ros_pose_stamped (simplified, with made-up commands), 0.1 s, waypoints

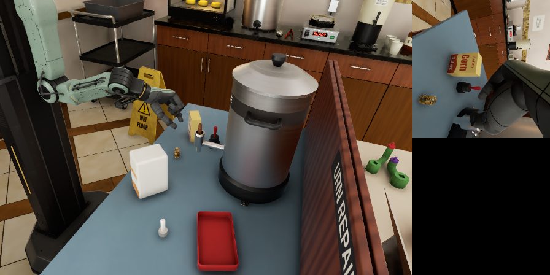R 525 94 171, 67 -3 -74, 7 100 3, 17, tips 20 31 148, 20 81 150, 8 52 89, -14 49 79. Camera 902 -739 726, -24 79 -56, 94 34 7
pose: {position: {x: 0.5248, y: 0.0940, z: 0.1712}, orientation: {x: 0.036, y: 0.931, z: 0.001, w: 0.362}}
gripper: {position: 0.0166}
thumb: {thumb_x: 0.0199, thumb_y: 0.0307, thumb_z: 0.1480}
index: {index_x: 0.0202, index_y: 0.0806, index_z: 0.1495}
middle: {middle_x: 0.0080, middle_y: 0.0522, middle_z: 0.0887}
ring: {ring_x: -0.0138, ring_y: 0.0485, ring_z: 0.0791}

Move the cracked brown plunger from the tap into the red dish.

pose: {position: {x: 0.5692, y: 0.0887, z: 0.2212}, orientation: {x: 0.104, y: 0.920, z: -0.018, w: 0.377}}
gripper: {position: 0.0183}
thumb: {thumb_x: 0.0189, thumb_y: 0.0296, thumb_z: 0.1489}
index: {index_x: 0.0194, index_y: 0.0826, index_z: 0.1503}
middle: {middle_x: 0.0074, middle_y: 0.0524, middle_z: 0.0892}
ring: {ring_x: -0.0132, ring_y: 0.0486, ring_z: 0.0791}
